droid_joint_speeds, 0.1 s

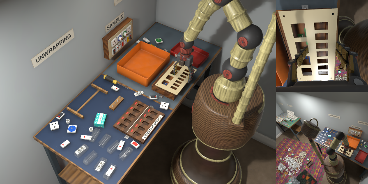R joints 34 -6 48 120 1 20 -105, 297 -179 72, -2 2 -100, -94 35 2, 93. Torso joints 257. Base. Camera 248 1228 1474, 16 -64 -75, -97 -24 0

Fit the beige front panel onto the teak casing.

[-0.02, 0.06, 0.02, -0.08, 0.01, -0.01, 0.01, 0.37, 0.000, 0.000, 0.000, 0.00]
